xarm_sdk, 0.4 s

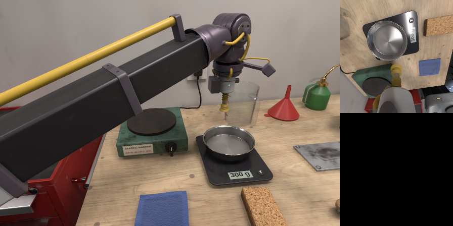R 727 372 175, 0 0 -100, 0 -100 0, 40. Camera 562 -93 431, 5 88 -48, 100 -8 -5
arm.set_servo_cartesian([727.3, 372.3, 174.7, -179.9, 0.2, 0.0])
arm.set_gripper_position(850)

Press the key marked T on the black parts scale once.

arm.set_servo_cartesian([790.7, 312.7, 129.9, -180.0, 0.0, 0.0])
